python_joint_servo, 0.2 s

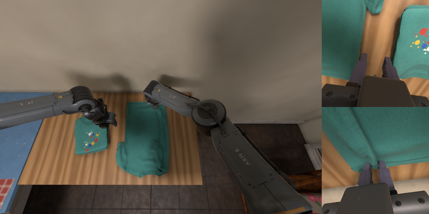R joints 73 -11 -115 41 -57 -10 -34, 591 30 40, 27 -4 -96, 0 100 -4, 18. L joints 95 49 -122 110 -62 -6 -27, 419 279 132, 0 0 -100, -9 100 0, 33. Torso joints 645. Base. Head 0 66. Camera 219 0 815, 41 0 -91, 0 -100 0
right.servo_j([1.278, -0.193, -2.004, 0.708, -0.991, -0.170, -0.597])
right.gripper.move(0.018)
left.servo_j([1.659, 0.862, -2.130, 1.922, -1.091, -0.109, -0.465])
left.gripper.move(0.033)
torso.move(0.645)
base.move(0.000, 0.000, 0.000)
head.move(0.000, 1.150)

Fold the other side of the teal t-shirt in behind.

right.servo_j([1.336, -0.115, -1.940, 0.854, -1.051, -0.158, -0.556])
